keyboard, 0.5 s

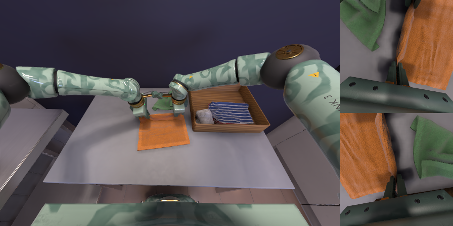R 34 490 378, -4 99 10, -10 -10 99, 6. L -119 490 364, 19 97 12, 10 10 -99, 5. Base. Head 0 52. Camera 1338, 0 79 62, 100 0 0

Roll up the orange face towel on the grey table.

R> d2 s22 i15 j2 L> d3 r1 s21 i15 j1 x1
